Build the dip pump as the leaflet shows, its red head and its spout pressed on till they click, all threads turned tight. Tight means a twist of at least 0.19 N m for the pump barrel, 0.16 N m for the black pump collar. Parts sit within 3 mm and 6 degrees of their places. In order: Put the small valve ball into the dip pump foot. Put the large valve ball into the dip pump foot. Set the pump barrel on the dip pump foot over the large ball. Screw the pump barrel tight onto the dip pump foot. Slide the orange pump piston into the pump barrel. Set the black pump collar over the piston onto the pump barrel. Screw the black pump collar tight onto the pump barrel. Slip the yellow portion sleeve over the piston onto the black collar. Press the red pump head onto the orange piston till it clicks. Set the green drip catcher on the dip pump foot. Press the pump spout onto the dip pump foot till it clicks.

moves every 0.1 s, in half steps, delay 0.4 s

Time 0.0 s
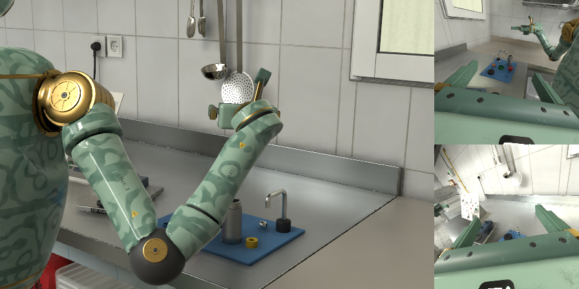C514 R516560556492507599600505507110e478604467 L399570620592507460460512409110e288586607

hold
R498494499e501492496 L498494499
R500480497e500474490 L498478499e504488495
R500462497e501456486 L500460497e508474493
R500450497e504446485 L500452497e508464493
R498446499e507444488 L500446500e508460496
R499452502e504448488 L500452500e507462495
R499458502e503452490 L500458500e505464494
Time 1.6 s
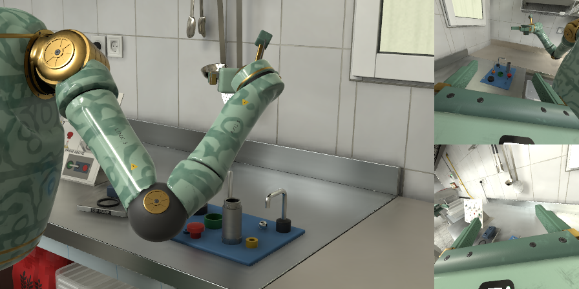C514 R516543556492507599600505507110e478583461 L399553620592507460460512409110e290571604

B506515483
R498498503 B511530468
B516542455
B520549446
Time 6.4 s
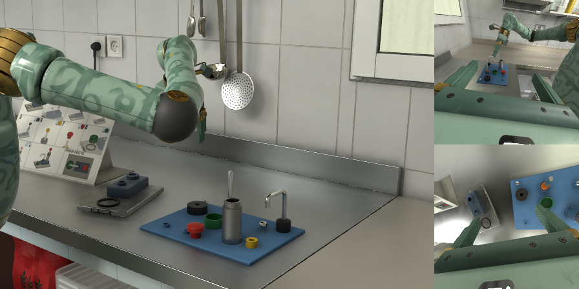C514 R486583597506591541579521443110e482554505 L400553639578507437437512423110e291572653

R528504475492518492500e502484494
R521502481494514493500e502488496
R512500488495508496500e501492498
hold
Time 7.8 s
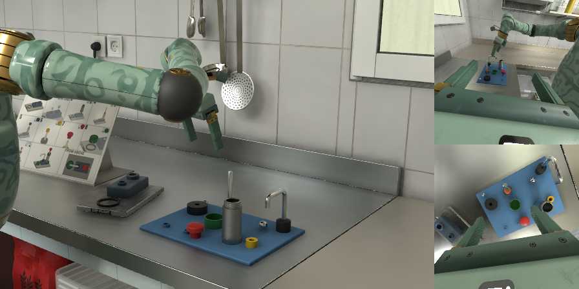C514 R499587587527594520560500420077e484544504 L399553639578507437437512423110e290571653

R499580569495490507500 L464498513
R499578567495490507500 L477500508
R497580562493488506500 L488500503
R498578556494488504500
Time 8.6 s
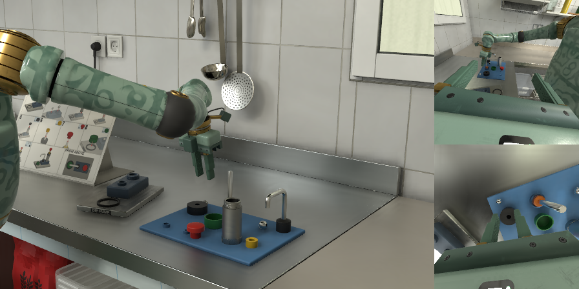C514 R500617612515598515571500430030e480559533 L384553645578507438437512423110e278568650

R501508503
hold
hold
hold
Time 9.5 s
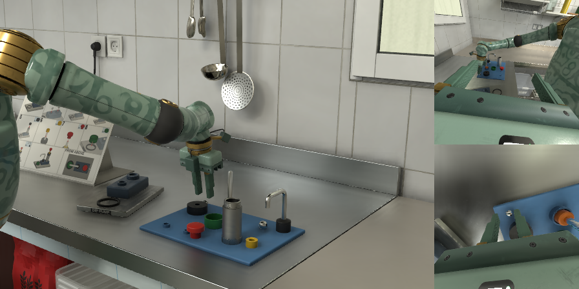C514 R500631620512598514574500433030e474565544 L384553645578507437437512423110e278568650

R500508500
R500510500
R501510498
R501508498
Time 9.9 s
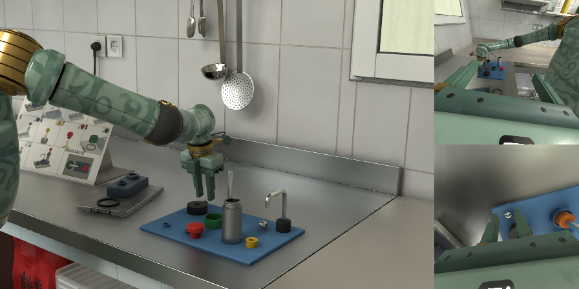C514 R500633620512598513574500433030e474565544 L384553645578507437437512423110e278568650

R500508500
R500508500
R500506500
R500506500
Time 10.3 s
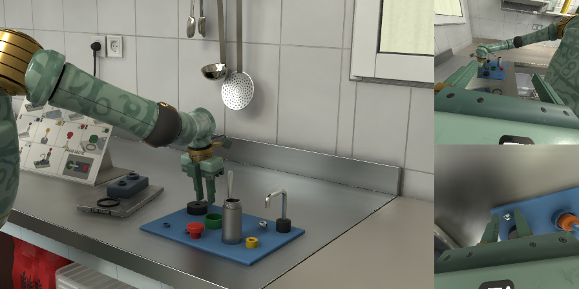C514 R501635620512598513574500433030e473566545 L384553645578507437437512423110e278568650

R498506499
R498506499
R498508499
R498500499
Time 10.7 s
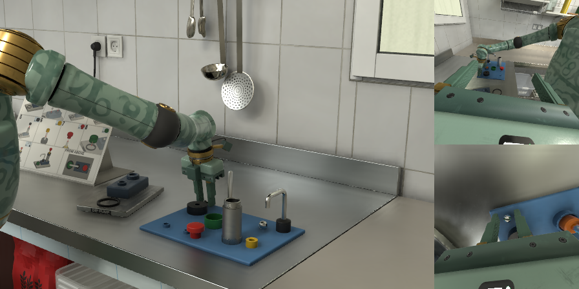C514 R501637620512598513574500433030e472567545 L384553645578507437437512423110e278568650

hold
hold
hold
hold
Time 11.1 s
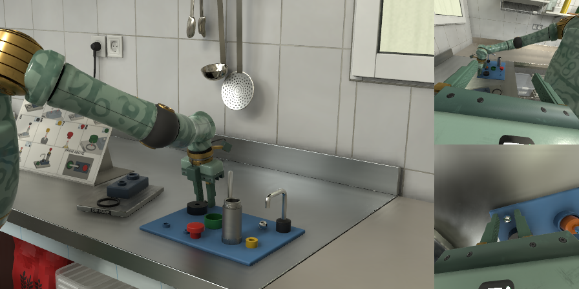C514 R501637620512598514574500433031e472567546 L384553645578507437437512423110e278568650

hold
R501500498500500500481
hold
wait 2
R497494501
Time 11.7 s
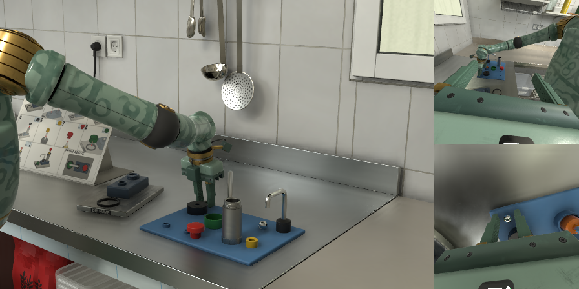C514 R501637620512598513574500433030e472567546 L384553645578507437437512423110e278568650

R496482500500498500500
R487468501500496500500
R465456507500492500500
R439452511500488500500
R413456515497486501500
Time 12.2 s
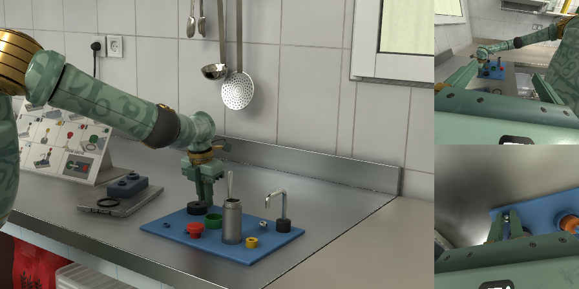C514 R501637620512598513574500433014e472567545 L384553645578507437437512423110e278568650

R399460518497486501500
R395464520500484500500e501482518
R396470519500484500500e498482525
R394470520499484502500
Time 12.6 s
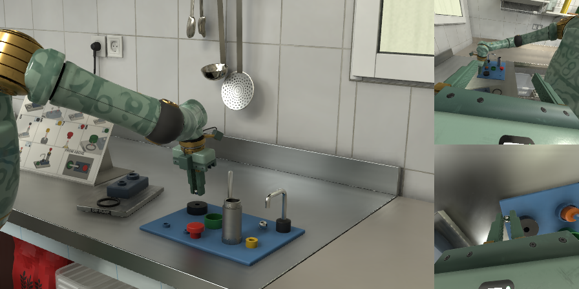C514 R493629621511598514578500438014e475564543 L384553645578507437437512423110e278568650

R393472521499484502500
R396480519499486502500e484484543
R406492516499486502500e482488542
R425506513500488500500e479500534
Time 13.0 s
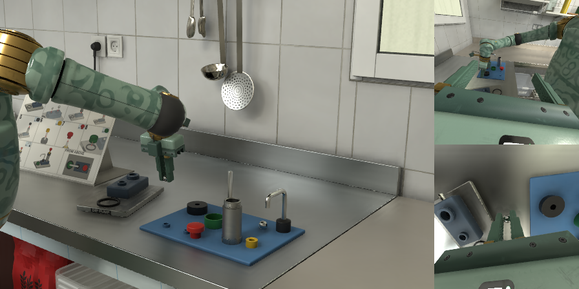C514 R471621626510598515585499447014e475561547 L384553645578507437437512423110e278568650

R444518509500492500500e482504527
R467520506e488502517
R484518502e494502508
hold
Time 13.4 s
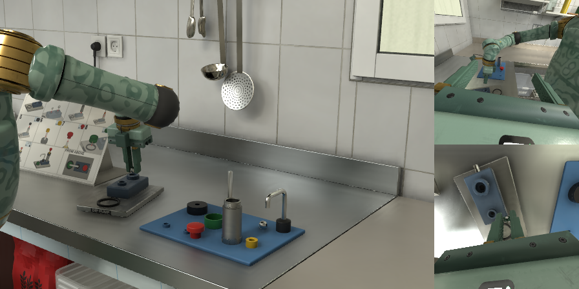C514 R449617630508599515590500457014e471558555 L384553645578507437437512423110e278567650

hold
hold
hold
R504502506
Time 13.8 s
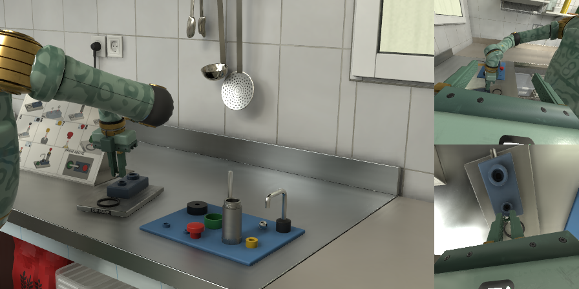C514 R441621632507599515592499460014e468559560 L384553645578507437437512423110e278568650

R510504513
R510508513
R508510512
R506512507
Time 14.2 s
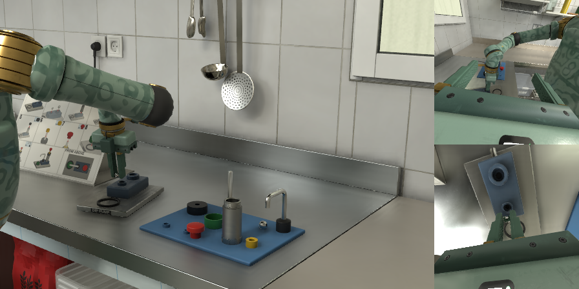C514 R441621632507599516592500460014e468559560 L384553645578507437437512423110e278568650

R501512503
hold
hold
hold
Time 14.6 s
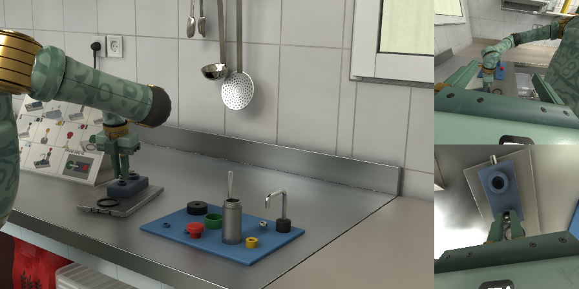C514 R443623635507599516592500460014e467559561 L384553645578507437437512423110e278568650

hold
hold
R501498498
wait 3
R498500499500500500521
hold
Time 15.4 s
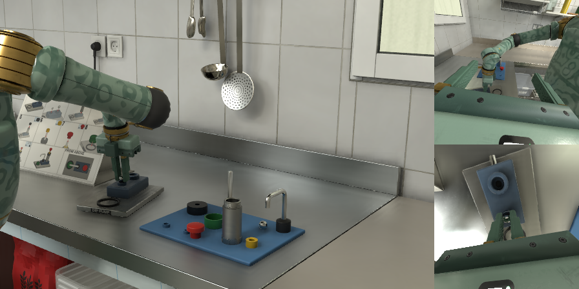C514 R443625635507599516592500460014e467560561 L384553645578507437437512423110e278568650

hold
R501498498
R501492498
R500480496500504500500
R504462491501510498500
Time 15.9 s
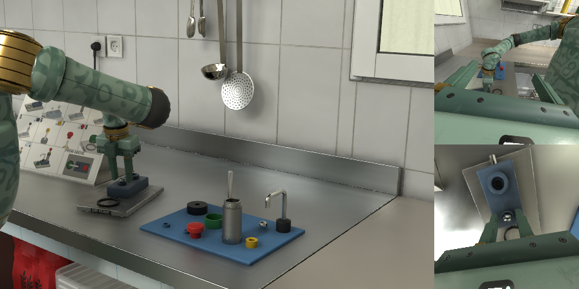C514 R443625635507599516592500460035e467560561 L384553645578507437437512423110e278568650

R512442481503520499500
R527432472503528499500
R544434464501532498500
R559442458502536496500
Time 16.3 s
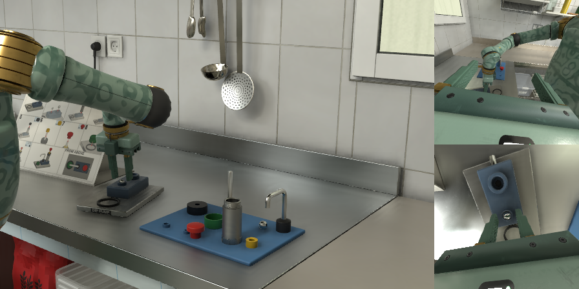C514 R443623635507599516591500459035e467559561 L384553645578507437437512423110e278568650

R571450452502538496500
R579460449501538498500
R580470450501536498500
R581478452502536496500
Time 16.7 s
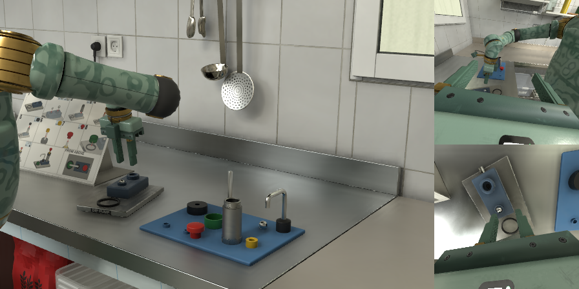C514 R448610629511598516582500442035e473552556 L384553645578507437437512423110e278568650

R581482454502536496500
R583486453502536496500
R587488450502536496500
R587492450500536496500
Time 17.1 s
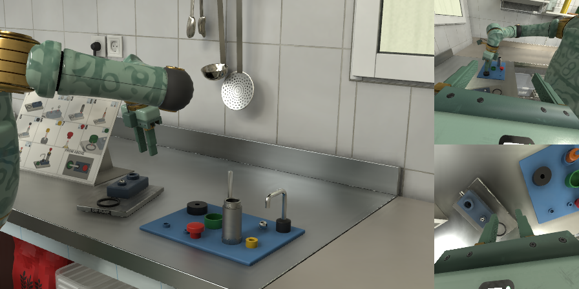C514 R464601619517598514563500422035e480547544 L384553645578507437437512423110e278568650

R584494451500536496500
R583498453500536496500
R582502455500536496500
R583508453500536496500
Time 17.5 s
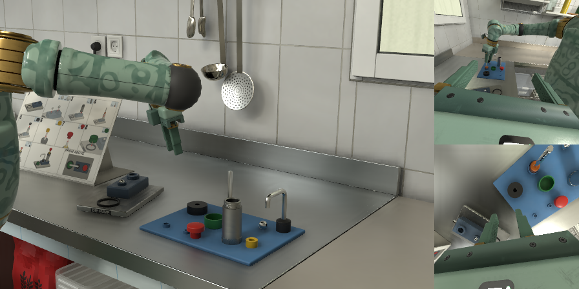C514 R483597608523597510539500408035e484545532 L384553645578507437437512423110e278568650

R584516451500536496500
R583524453500536496500
R578532455500536496500
R570542458500536496500
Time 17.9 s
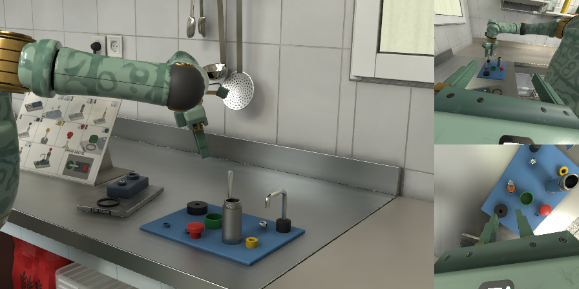C514 R501597598527596503513500401035e485543524 L384553645578507437437512423110e278568650

R562556461500536496500
R550566469498534495500
R538574477498532495500e493528527
R526572485500526496500e492524525
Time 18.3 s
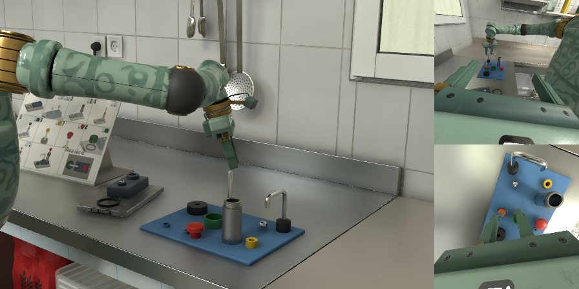C514 R519602587529595495485500401035e485545520 L384553645578507437437512423110e278568650

R512566492499520497500
R503554497499512497500
R501538498
R500520500
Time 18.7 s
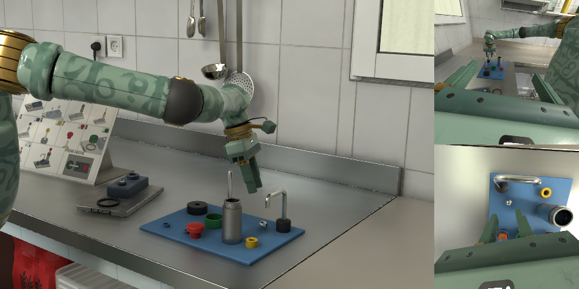C514 R531616580530594486460499408035e484551523 L384553645578507437437512423110e278568650

hold
hold
hold
hold
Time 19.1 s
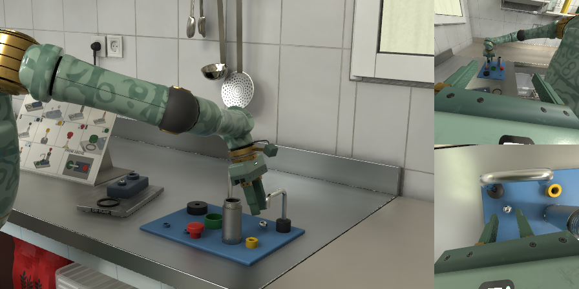C514 R533628578530594483451499413035e482556528 L384553645578507437437512423110e278568650

R504508495
R508518491502502501500
R511528489
R510532491
R507526494
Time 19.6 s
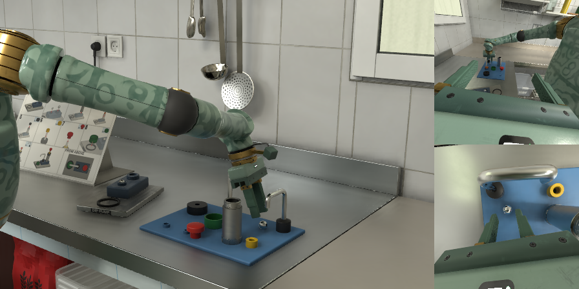C514 R533629578530594483451500413035e482556528 L384553645578507437437512423110e278568650

R503516497
R503506499
hold
hold
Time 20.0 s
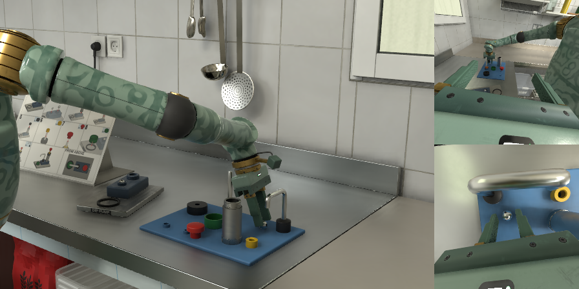C514 R535634577529594483450500413035e481559529 L384553645578507437437512423110e278568650

hold
R499500497500500500481
hold
hold
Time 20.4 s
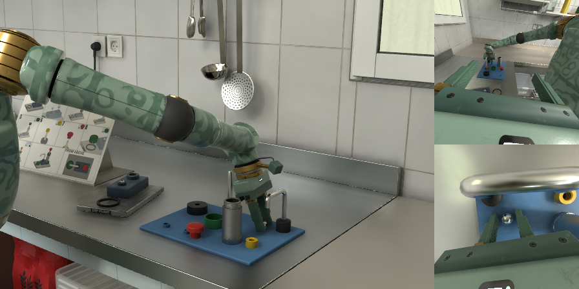C514 R536636576530594483451500413035e480560530 L384553645578507437437512423110e278568650

R500500500
R500492500500498500500
R500480500500496500500
R495462502500490500500
R485444504500480500500
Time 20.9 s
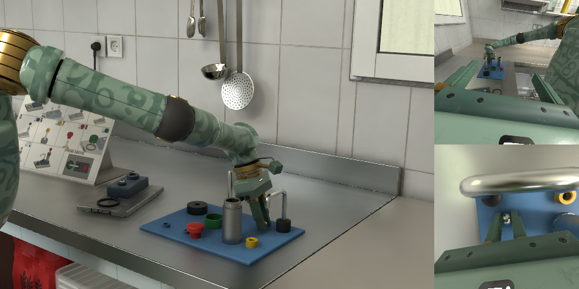C514 R536636576530594483451500413020e480560530 L384553645578507437437512423110e278568650

R473436508500472500500
R454438515500468500500
R437446521500466500500
R425456527500464500500
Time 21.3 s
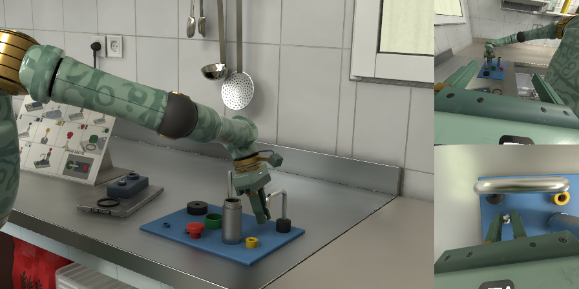C514 R535631577531594485456500410020e481558528 L384553645578507437437512423110e278568650

R420466533499462502500
R420476535499462502500
R421484538499464502500
R420490540500466500500
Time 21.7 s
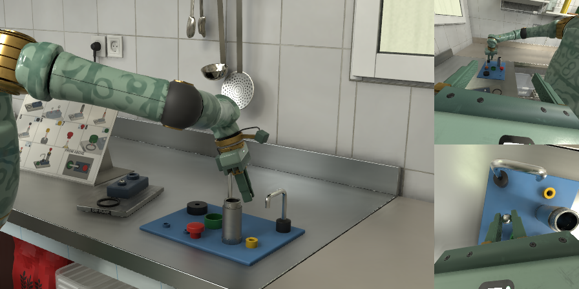C514 R524618581534594493479501402020e484551518 L384553645578507437437512423110e278568650

R420494544500466500500
R423496548500464500500
R424498550500464500500
R423502552501464503500
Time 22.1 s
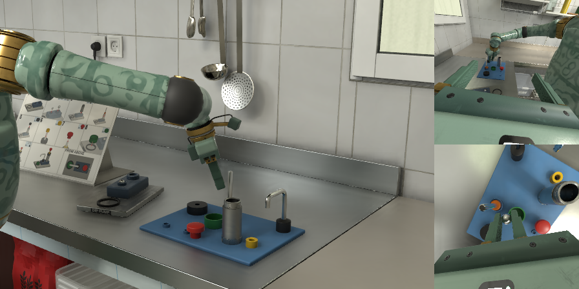C514 R507614589534594502506500400020e484549517 L384553645578507437437512423110e278568650

R424502555501464503500
R427502558500464500500
R431502560500464500500
R435504559502464501500
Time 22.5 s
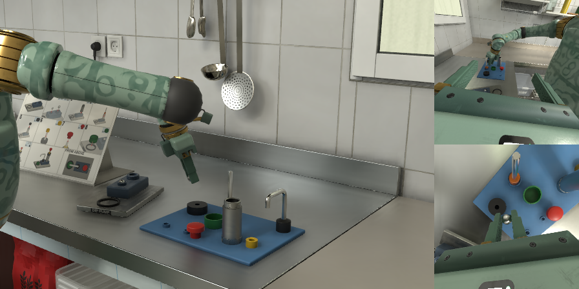C514 R490613600533594511532499405020e484550523 L384553645578507437437512423110e278568650

R436504562502464501500
R438502563500466500500
R439502565500466500500
R440504568502466501500
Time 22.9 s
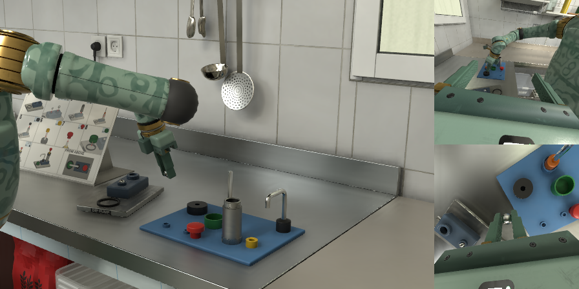C514 R475614613528594519557499418020e482552533 L384553645578507437437512423110e278568650

R444506570502464501500
R447508569502464501500
R453510565502470501500
R461514555502480501500
